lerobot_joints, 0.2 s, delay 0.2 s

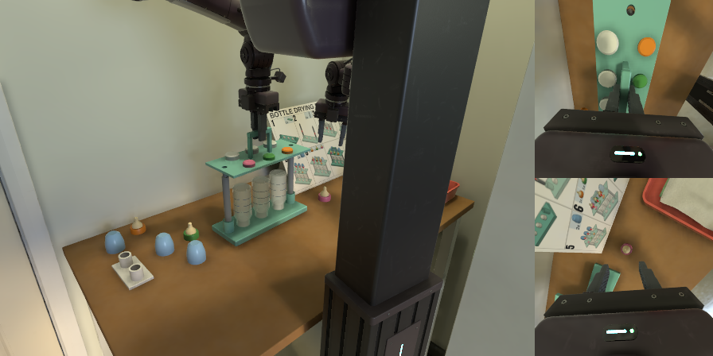R joints -16 -4 14 114 -9 -89 45, 389 -292 210, 13 -3 -99, -76 -64 -9, 53. L joints 84 6 -108 94 -71 -8 100, 381 -34 270, 0 0 -100, -98 -22 0, 14. Torso joints 947. Base. Camera -421 394 556, 79 -45 -41, -50 -87 -1
{"right_j1.pos": -15.9, "right_j2.pos": -4.2, "right_j3.pos": 13.7, "right_j4.pos": 113.5, "right_j5.pos": -8.9, "right_j6.pos": -89.0, "right_j7.pos": 44.7, "right_grip.pos": 49, "left_j1.pos": 83.6, "left_j2.pos": 6.0, "left_j3.pos": -108.4, "left_j4.pos": 93.8, "left_j5.pos": -71.2, "left_j6.pos": -7.8, "left_j7.pos": 100.2, "left_grip.pos": 13, "t1.pos": 947.0, "forward.pos": 0.0, "left.pos": 0.0, "turn_left.pos": 0.0}

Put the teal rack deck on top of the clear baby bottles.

{"right_j1.pos": -15.9, "right_j2.pos": -4.3, "right_j3.pos": 13.8, "right_j4.pos": 113.8, "right_j5.pos": -8.9, "right_j6.pos": -89.4, "right_j7.pos": 44.7, "right_grip.pos": 49, "left_j1.pos": 83.0, "left_j2.pos": 5.5, "left_j3.pos": -109.3, "left_j4.pos": 92.8, "left_j5.pos": -70.2, "left_j6.pos": -8.1, "left_j7.pos": 99.7, "left_grip.pos": 0, "t1.pos": 944.9, "forward.pos": -0.2, "left.pos": 0.2, "turn_left.pos": 0.0}
